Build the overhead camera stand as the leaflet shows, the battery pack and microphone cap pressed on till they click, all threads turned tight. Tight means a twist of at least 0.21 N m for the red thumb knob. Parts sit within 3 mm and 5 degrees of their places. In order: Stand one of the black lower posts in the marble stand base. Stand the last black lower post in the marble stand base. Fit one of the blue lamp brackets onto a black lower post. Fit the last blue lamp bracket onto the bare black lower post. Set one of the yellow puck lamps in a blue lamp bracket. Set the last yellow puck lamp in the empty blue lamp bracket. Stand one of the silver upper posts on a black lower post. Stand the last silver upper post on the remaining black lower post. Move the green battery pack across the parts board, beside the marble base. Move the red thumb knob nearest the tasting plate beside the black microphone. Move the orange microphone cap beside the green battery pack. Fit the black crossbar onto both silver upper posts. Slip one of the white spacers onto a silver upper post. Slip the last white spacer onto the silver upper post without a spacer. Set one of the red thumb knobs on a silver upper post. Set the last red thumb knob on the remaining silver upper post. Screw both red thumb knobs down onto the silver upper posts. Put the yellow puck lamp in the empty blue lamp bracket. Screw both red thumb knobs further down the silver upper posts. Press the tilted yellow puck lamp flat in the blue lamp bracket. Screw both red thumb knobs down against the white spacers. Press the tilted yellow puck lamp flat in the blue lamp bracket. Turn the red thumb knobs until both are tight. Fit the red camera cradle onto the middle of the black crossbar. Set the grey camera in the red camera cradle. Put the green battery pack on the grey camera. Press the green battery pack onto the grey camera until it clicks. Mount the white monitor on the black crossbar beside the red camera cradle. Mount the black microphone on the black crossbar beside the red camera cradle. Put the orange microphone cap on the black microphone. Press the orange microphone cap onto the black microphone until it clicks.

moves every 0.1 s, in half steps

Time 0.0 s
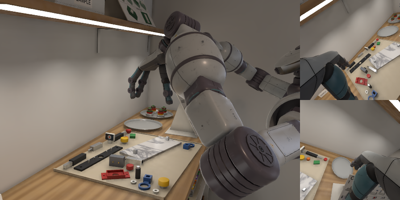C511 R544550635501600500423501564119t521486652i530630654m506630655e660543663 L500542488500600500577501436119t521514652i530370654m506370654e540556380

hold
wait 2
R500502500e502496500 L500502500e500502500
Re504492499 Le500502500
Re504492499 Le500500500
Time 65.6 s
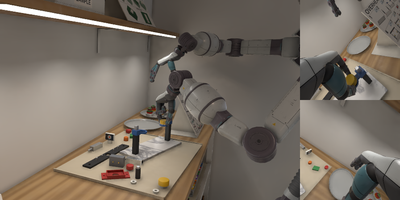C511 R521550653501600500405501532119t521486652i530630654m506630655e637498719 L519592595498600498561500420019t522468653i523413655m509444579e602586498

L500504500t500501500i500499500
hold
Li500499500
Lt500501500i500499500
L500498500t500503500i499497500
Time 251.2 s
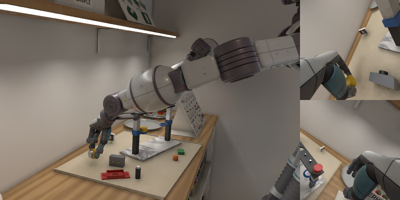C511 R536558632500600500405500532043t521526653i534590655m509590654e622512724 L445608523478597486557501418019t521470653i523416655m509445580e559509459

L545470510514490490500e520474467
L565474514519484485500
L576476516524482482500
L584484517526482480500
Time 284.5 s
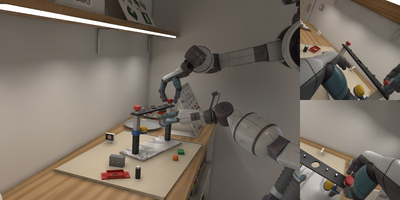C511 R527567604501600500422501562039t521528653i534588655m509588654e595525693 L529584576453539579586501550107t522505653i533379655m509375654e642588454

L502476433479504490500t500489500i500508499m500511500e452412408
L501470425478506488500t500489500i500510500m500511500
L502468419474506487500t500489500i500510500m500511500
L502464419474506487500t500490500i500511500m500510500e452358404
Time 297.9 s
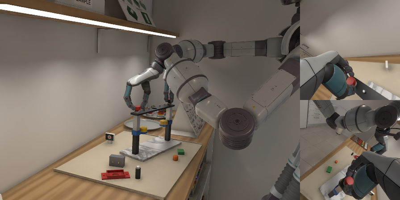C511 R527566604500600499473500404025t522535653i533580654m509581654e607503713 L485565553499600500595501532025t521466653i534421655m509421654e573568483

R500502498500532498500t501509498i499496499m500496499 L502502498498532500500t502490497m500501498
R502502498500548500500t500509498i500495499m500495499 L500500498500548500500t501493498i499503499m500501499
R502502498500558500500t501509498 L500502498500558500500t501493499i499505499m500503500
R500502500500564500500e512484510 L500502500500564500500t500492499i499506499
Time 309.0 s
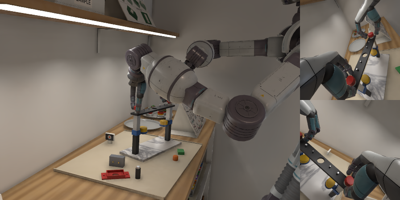C511 R527568604501600500412501547039t521528653i534587654m509587654e595503699 L485566553499600500520500402039t521472653i534412655m509413654e572554468

hold
R500502498500498500500 L502502500500498500500
R500502498500484500500 L502502500500486500500
R502500500500466500500 L500500500500466500500
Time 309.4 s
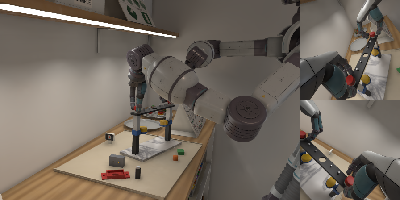C511 R527568604501600500408501540039t521528653i534588654m509587654e596503700 L486567553499600500527500404039t521472653i534412655m509412654e573554467

R502498502498438500500e539486552 L500498500500438500500e526518480
R502496502498414500500 L502496500500414500500
R502494502498406500500e558482563 L504496501500406500500
R499492504498408502500 L502492502500408502500
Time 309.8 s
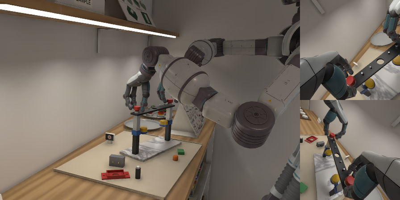C511 R527567604501600501402502482039t521528653i534588654m509587654e604500710 L486566553500600500577500436039t521472653i534412655m509412654e578558463

R498494502496416501500e538468537 L500496500500416502500e506526521
R498500502496426499500e522464524 L500502500500426502500
R496496501496432501500t500502500 L498500500498432502500t500496500i500502500
R496496501498436502500t500505500i500496500m500496500e505472505 L498498500498434502500t500493500i500505500m500504501
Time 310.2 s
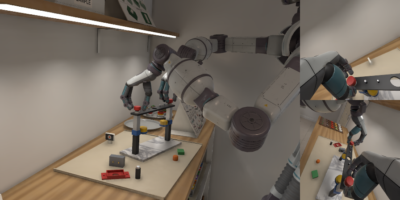C511 R527567604500600501425501434038t522529653i534588654m509587654e610494716 L486565553499600500599501484037t521470653i534413655m509413654e578563469

R500498502498438500500t500506500i500493500m500493500 L500498502498436500500t500493500i500506500m500507501
R498496500498440500500i500491500m500496500 L502496502498438500500t500494500i500506500m500505500
R500500500498444498500t500504500i500496500m500496500e491544492 L502500502498444500500t500496500i500506500m500505500
R498500500498452498500t500503500i499497500m500496500 L500502502498454500500t501498499i500502499m500501499
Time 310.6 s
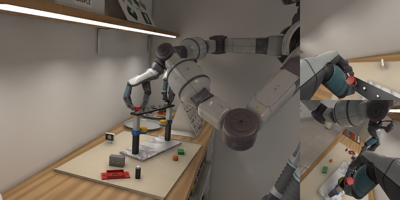C511 R528566604501600500459500409025t522534653i534580654m509581654e609495715 L486565553499600501596501526025t521465654i534419655m509419655e575567480

Rt500502499i499500500m500499500 L498500502496474499500t501494498i499503499m500503499
R500500500500502500500t500506498i499498499m500499499 L500500500496502499500t502489497i499504498m500504498
R500500498500526500500t500510497i499496498m500497498 L502500498498528500500t502490498i499504499
R502500498500544500500i500496499 L503500496500544500500t502493498i499503499m500502499
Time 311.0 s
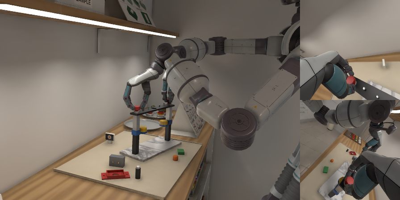C511 R527566604501600500454500411023t521536652i533579654m509581654e608497714 L486565554499600499598501521023t522463653i534419654m509420654e574567481

R502502498500554500500t501509498i500495499m499495499e512480510 L500502498500554500500t501493498i499504499
R502502500500560500500e512514510 L498502500500560500500t500492498m500503499
R500502500500564500500e507530505 L498502500502564500500t500491498i499506499
R500504502500568500500t502509498 L498504498502568498500
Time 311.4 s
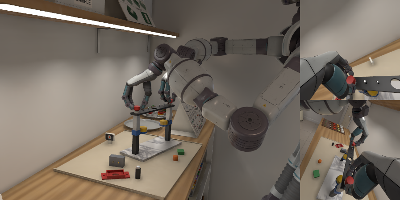C511 R527567604501600500420501440022t521536652i534578654m508580654e610498716 L486565554499600499597501477023t522463653i533419655m509421654e578564471

R498502500500570500500 L498502498502572498500t500490498m500504499
R498504498502574500500 L498504498502578498500
R498506498502580500500e466516465 L498504498502580498500
R498506500502580500500 L498506500502580498500
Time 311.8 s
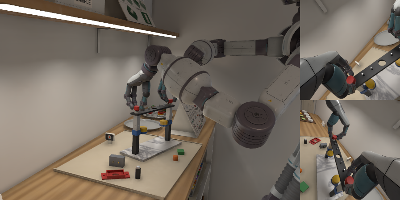C511 R527567604501600499400501491022t521536652i534578654m508580654e607501712 L486565553499600499571500429023t522463653i533419655m509421654e578558463

R498506500502574498500 L496506499502576498500
R500508500502566498500e454510449 L498506502502568498500
R500508500504560499500 L498506502500560498500
R500508500504546499500 L498508502500548498500
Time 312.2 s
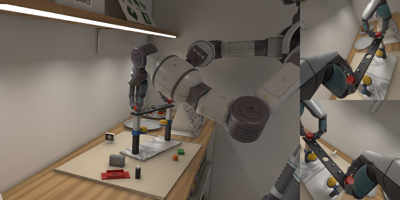C511 R527567604500600499407501537022t521536652i534578654m508580654e598504703 L486566553499600499531500405023t522463653i533419655m509421654e574554465

R500510500502534498500t501508499 L498508500500534498500t499492498i500505499m500503499
R500508502502520498500t500503500i500499500m500499500 L498506500500520500500t500497500i500502500m500501500
Rt500499500i500501500m500501500 L500504502500508500500t500501500i500499500m500499500
Lt500501500
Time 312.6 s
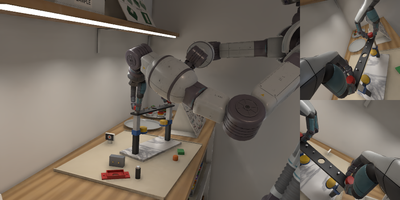C511 R527568604500600499412501548024t521535653i534579654m508581654e595506699 L486566553499600500519500402024t522464653i534419655m509421654e572553467

Rt500499500i500502500m500501500 Lt500501500i500498500m500498500
Rt500499500m500501500 Lt500501500m500498500
Rt500497500i500503500m500503500 Lt500503500i500497500m500496500
Rt500494500i500506500m500506500 Lt500507500i500494500m500494501
Ri500506500 Li500495500m500494501
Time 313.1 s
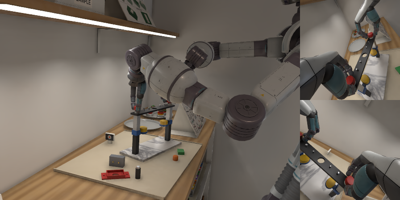C511 R527568604501600500412501547031t521532653i534583654m508584654e595506699 L486567553499600500519500402032t522468653i534415655m509416654e572554467

hold
Ri500502500
Rm501501500
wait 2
R500502500500484500500 L500500500500484500500
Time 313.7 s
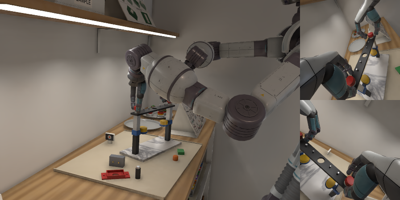C511 R527568604501600500412501547038t521529653i534587654m509588654e595506699 L486567553499600500519500402039t522471653i534412655m509413655e572554467

R500502500500464500500e521488528 L500500498500466500500
R502498502500440500500 L500500498500440500500
R502494502498418500500e552480562 L502496500500418500500
R502496502498408500500 L504496503500408500500e527522487
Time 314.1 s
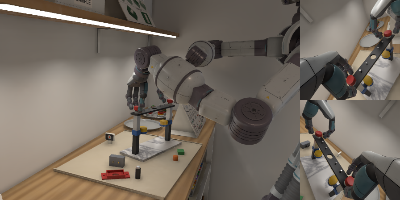C511 R527568604502600501400502509038t521529653i534587654m509588654e602503707 L486566553500600500557500418039t522471653i534412655m509413655e577555463

R502496502498408502500 L502496502500408502500
R498496502496414501500e542482540 L500496502500414502500
R498498502496424501500e526466527 L500498502500424502500
R496496501496432501500i499501500 L498498500498432502500t500498500i500502500m500501500
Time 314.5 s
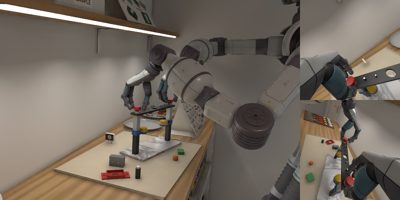C511 R527567604501600501414501449038t521529653i534587654m509588654e609497715 L486565553500600501594501466039t522471653i534412655m509413655e579560465

R498498502498434500500t500503500i499498500m500496500e505468505 L500500500498434500500t500495500i500505500m500504500
R498496502498436500500t500507500i500494500m500493500 L500496502498436502500t500494500i500506500m500505500
R498494502498438500500t500509500i500491500 L502496502498438502500i500506500m500505500
R502504500498444498500t500503500i500497500m500495500e491544492 L502506502496442499500t500496500i500506500m500505500
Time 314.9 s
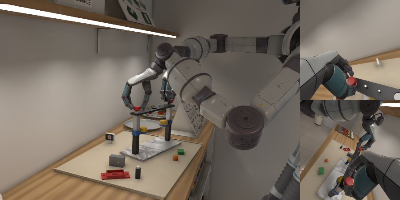C511 R527566604500600501446501416027t521534653i534582654m509582654e609494715 L486565553499600501599501512028t522466653i534418655m509417655e576564475

R498500500498452500500t500499500i500497500m500496500 L500502502498452500500t500496500m500505500
R498500500498474500500t500501500i500501500m500499500 L500500502498474500500t500498499i500502499m500501499
R498500500500502498500t501507499i500498500m499499499 L500500500498502500500t501493498i499503499m500501499
R502502498500526498500t501512497i499496499m499498498 L500500498498528500500t502490497i499504498m500502498
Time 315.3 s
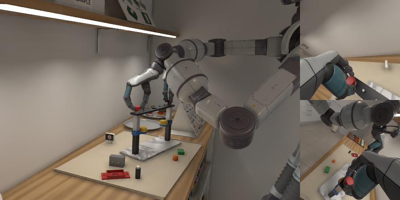C511 R527566604501600500463500407025t521535653i534581654m509580654e608500714 L485565554499600500595501531025t521465653i534420655m509420654e573566481

R502500498500544500500e510468510 L503500496498544500500t501493498i499503499m500502499
R502502498500554500500t501510498i499494499m500495499e512480512 L502502498500554500500t501493498i499504498
R500502500500560500500t502509498e512518510 L500500500500560500500t500492498i499505498m500503499
R500504500500564500500e509536506 L498502500502564498500t500491498i499506499
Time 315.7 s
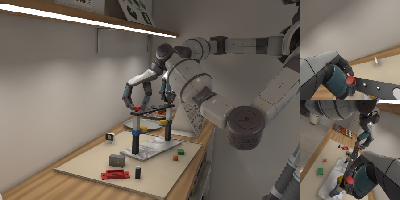C511 R527567604502600500432501426022t520537653i534580655m509580654e610498716 L486565553499600499600501495023t522464653i533420654m509421654e576563471

R500504502500568500500 L498502500502568498500
R500504500502570500500 L498502498502572498500m500503499
R500506498502574500500 L498504498502578500500t500490498i499506498m500504499
R498506498502580500500e465516467 L498504500502580498500
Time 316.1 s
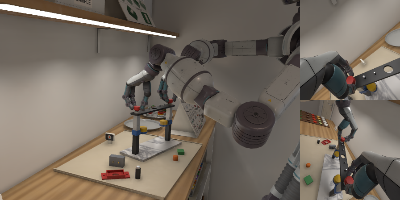C511 R527567604501600499405501469022t521537653i534580655m509579654e609502714 L486566553499600499584500446023t522464653i533421654m509421654e579558463

R498506500502580500500 L498504500502580498500
R498508500502574500500 L498504500502576498500
R500508500502566498500e456512449 L496504499502568498500
R500508500504560499500e458508450 L498506502502560498500
